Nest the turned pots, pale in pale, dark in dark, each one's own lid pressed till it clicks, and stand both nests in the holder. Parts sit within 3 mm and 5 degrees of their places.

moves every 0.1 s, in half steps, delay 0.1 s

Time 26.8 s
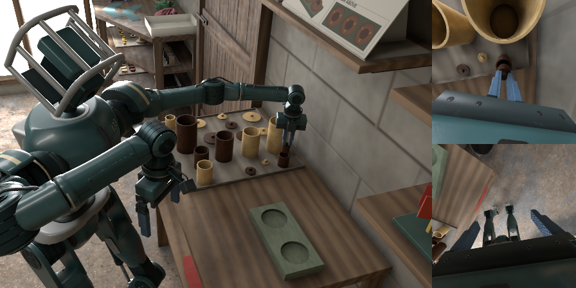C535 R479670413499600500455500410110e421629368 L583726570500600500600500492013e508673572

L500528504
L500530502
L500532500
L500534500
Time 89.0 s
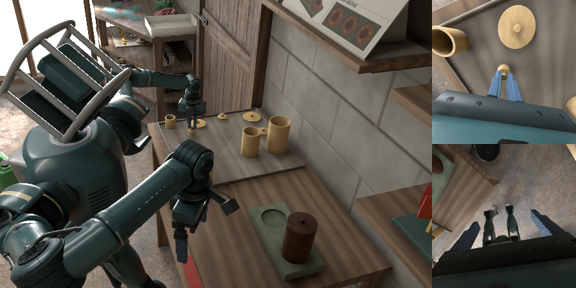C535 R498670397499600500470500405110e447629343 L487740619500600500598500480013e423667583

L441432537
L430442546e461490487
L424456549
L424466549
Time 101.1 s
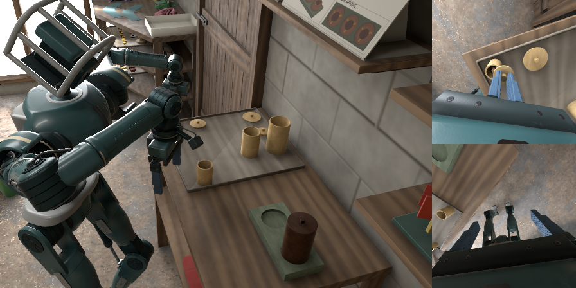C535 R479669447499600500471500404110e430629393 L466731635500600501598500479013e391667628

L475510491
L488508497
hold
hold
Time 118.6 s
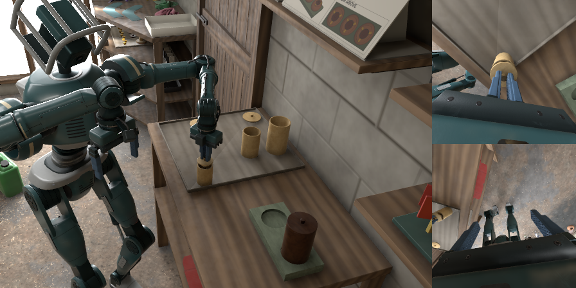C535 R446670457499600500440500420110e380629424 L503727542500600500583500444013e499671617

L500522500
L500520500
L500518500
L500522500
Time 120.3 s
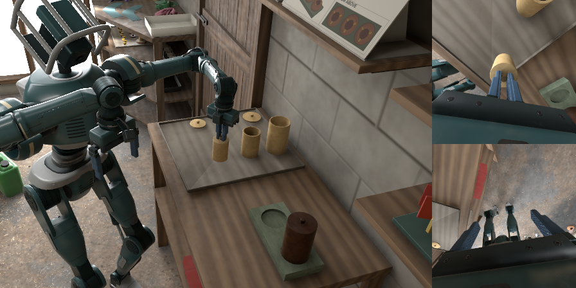C535 R446670457499600500440500420110e380629424 L521710561499600499582500443013e491667629

L568446571
L570450571
L572454573
L573464575502500498500
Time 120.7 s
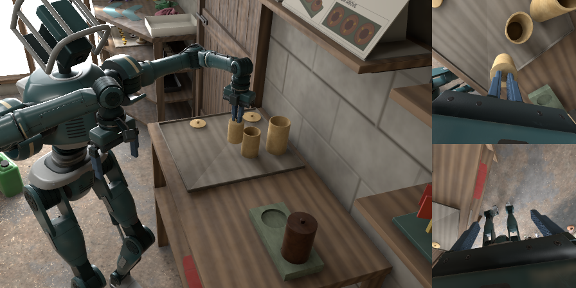C535 R446670457499600500440500420110e380629424 L535699575499600499582500443013e489665631

L571474575
L559490562e501492494
L545502544
L527508523
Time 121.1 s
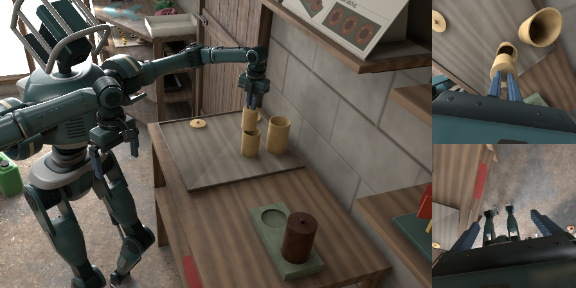C535 R446669457499600500440500420110e380628424 L548696588499600499582500443013e490664631

L513510510
L504506502
hold
hold
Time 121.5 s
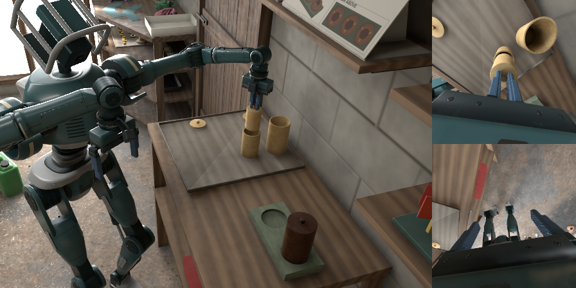C535 R446670457499600500440500420110e380629424 L549698589500600500582500443013e490665630

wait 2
L500510500
L500522500
L500528500
L500530500498500500500
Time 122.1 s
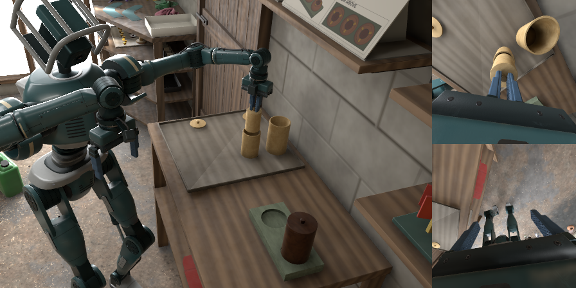C535 R446670457499600500440500420110e380628424 L549702589500600500582500443013e489665631

L500538500
L498548500
L498564500
L500576500
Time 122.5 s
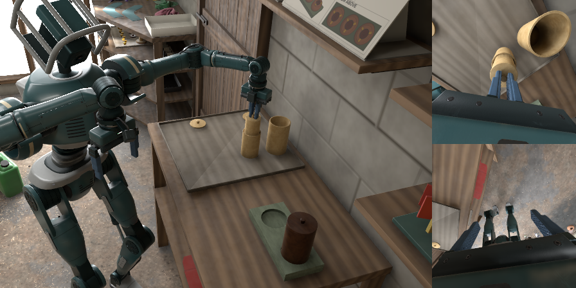C535 R446670457499600500440500420110e380628424 L549712589500600499582499443013e488667632

L500580500
L500572500
L500554500
L500538500
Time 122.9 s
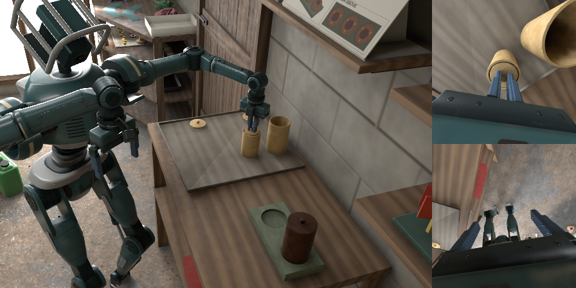C535 R446670457499600500440500420110e380628424 L549727589500600499583500444013e488668633

L500522500
L500512500500500500510
L500504500500500500507
hold
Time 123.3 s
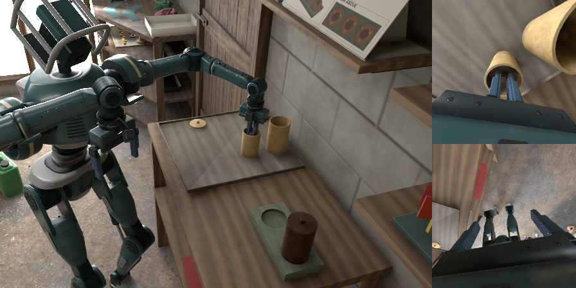C535 R446670457499600500440500420110e380628424 L549730589500600499583499444013e488669633

hold
hold
hold
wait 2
L500482500502500500500
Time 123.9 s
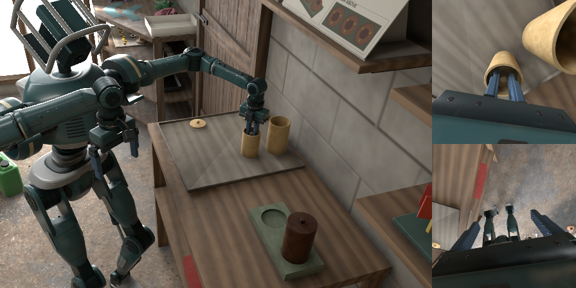C535 R446670457499600500440500420110e380628424 L549730589500600499583499444020e488669633

L498458500
L494426499502500500500
L482408502
L457428507
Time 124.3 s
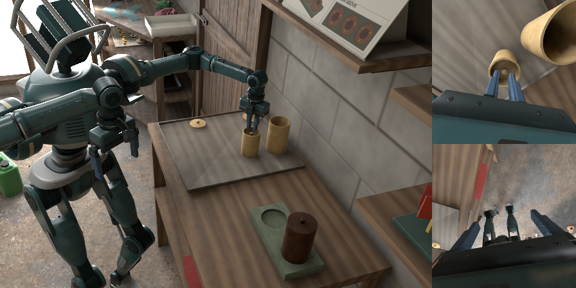C535 R446670457499600500440500420110e380628424 L548716589500600500582500443020e487667633

L430468512500500500504
L411508519
L400530528e424496559
L397542536e416498558
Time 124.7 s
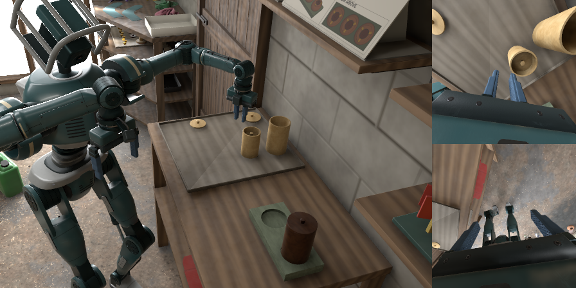C535 R446670457499600500440500420110e380629424 L531715593501600501582500443024e475665644

L400546544e409498555
L407546555
L412546564
L421546573
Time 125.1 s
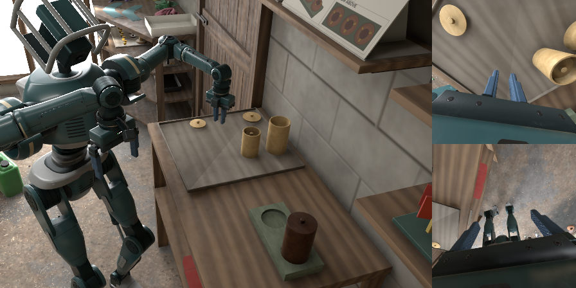C535 R446670457499600500440500420110e380628424 L512725604500600500582500443024e455664654

L430544580e394488525
L439544589e397492518
L448542594e408492509
L458542600e423492503
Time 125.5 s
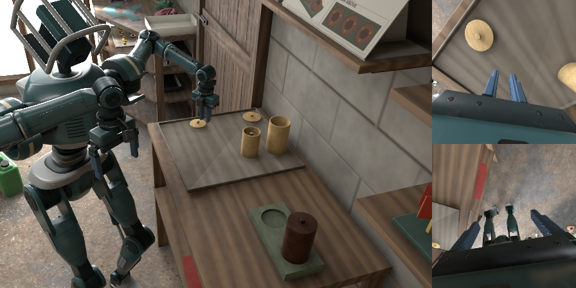C535 R446670457499600500440500420110e380629424 L499734622500600500582500443024e434662658

L464540598e440492499
L476538580e458502499
L485536559
L494528532
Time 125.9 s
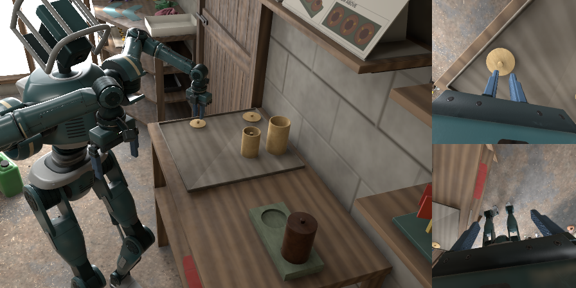C535 R446670457499600500440500420110e380629424 L494742639500600500582500443024e425662657

L498516514
hold
hold
hold
hold
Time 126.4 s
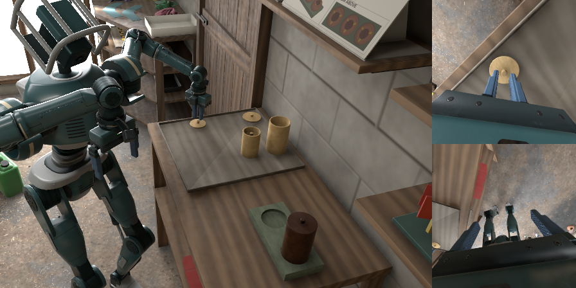C535 R446670457499600500440500420110e380629424 L493744640500600500583500444024e425662657

hold
L500514500
L500526498
L500528498
L500522500
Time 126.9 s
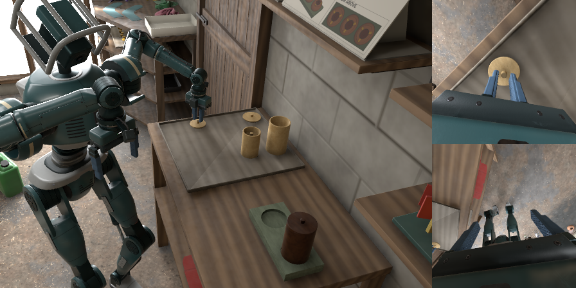C535 R446670457499600500440500420110e380629424 L493748640500600500583500444024e427663658

hold
L500504500
hold
L500500500500500500477
hold
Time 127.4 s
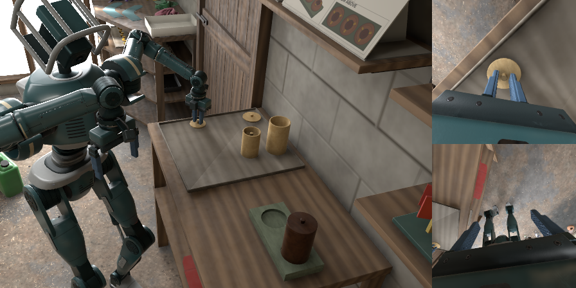C535 R446670457499600500440500420110e380629424 L493750640500600500583500444024e427663658

hold
L500502500
hold
hold
hold
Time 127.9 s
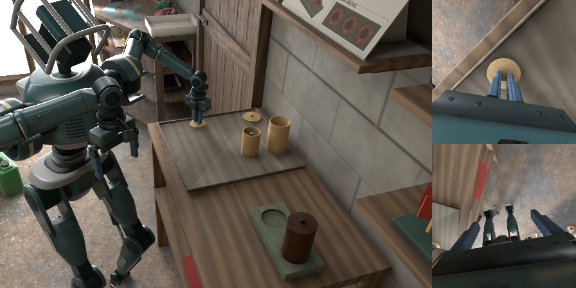C535 R446670457499600500440500420110e380629424 L493750640500600500583500444013e427663658

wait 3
L500496500
L500488500
L500474500
L500460500
L500456500e486494498
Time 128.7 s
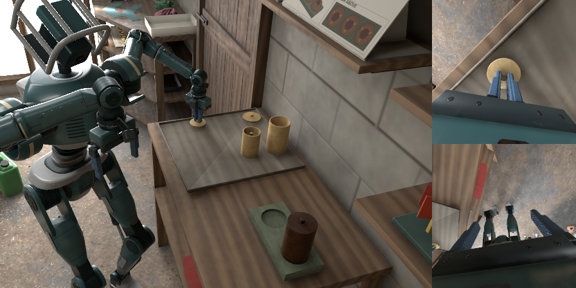C535 R446670457499600500440500420110e380629424 L493746640500600500583500444013e426661657

L500466500
L500480500
hold
hold
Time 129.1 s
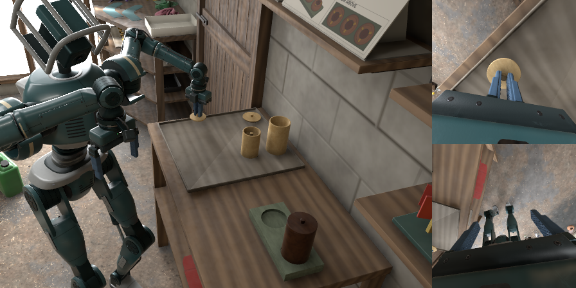C535 R446670457499600500440500420110e380629424 L493740640500600500582500443013e424661657

L500500500
hold
B500500496
B500500484
B500500466
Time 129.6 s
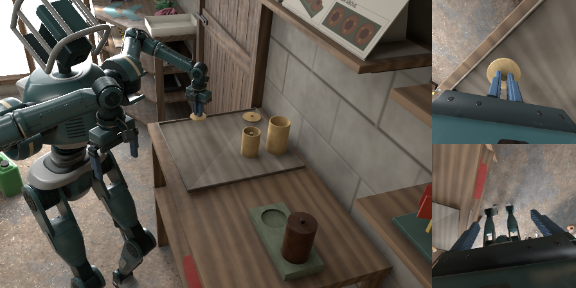C535 R444670456499600500439500421110e378629424 L495740639500600500582500442013e426661657

B500500450
B500499438
B500499432
B500500431
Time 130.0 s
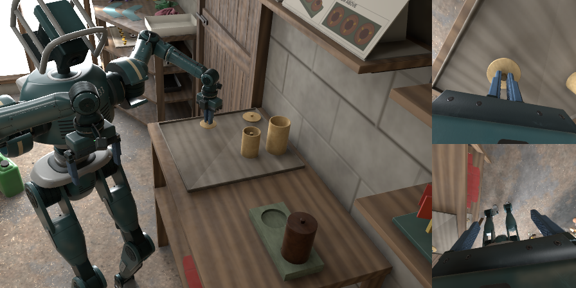C535 R429670447499600500426500432110e358629427 L509740619500600500571500429013e444661648

B500500437
B500500446
B501500461
B500500479
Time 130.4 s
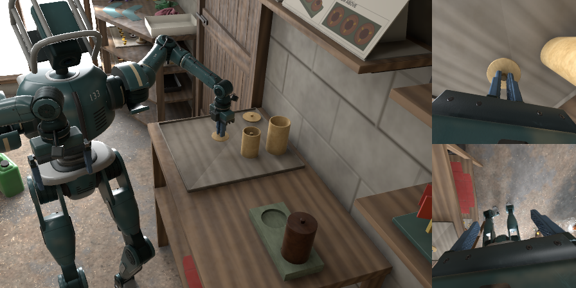C535 R413670442500600501417500445110e341629432 L520740598500600500559500419013e460661638

hold
hold
hold
hold
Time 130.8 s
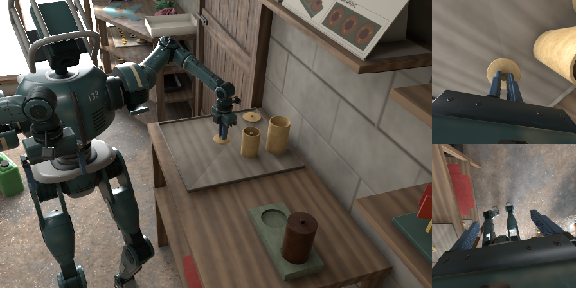C535 R413670442499600501416500446110e339629433 L520740597500600500558500419013e461661637

hold
hold
L504482498
L510460497
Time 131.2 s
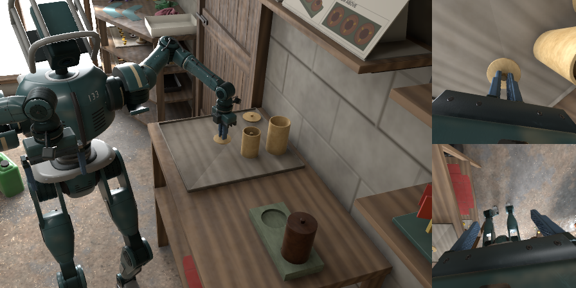C535 R413670442499600501416500446110e339629433 L521739597500600500558500419013e461660637

L519428494
L529408493e508488497
L546406487500502500500e527490491
L563418481500504500500e553496482
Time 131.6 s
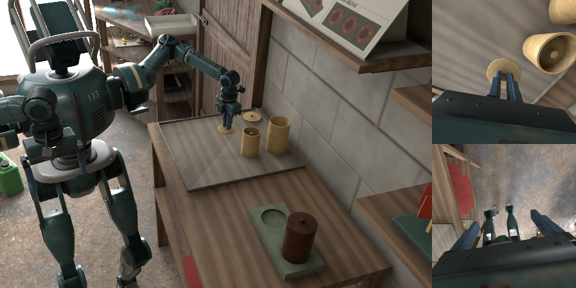C535 R412670442499600501416500446110e339629433 L527722596500600500558500418013e463658636

L584446474
L596474471500504500500
L586500474
L567510482
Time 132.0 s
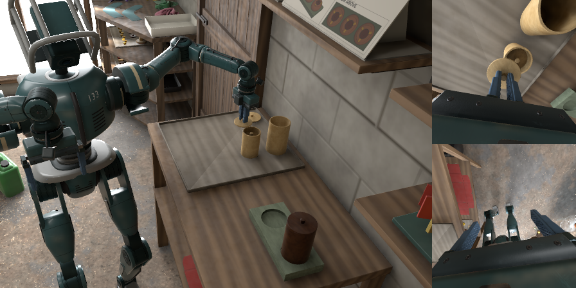C535 R413670442499600501416500446110e339629433 L544715590499600500556500417013e480658629

L537512490500502498500
L517510496
hold
L502502500
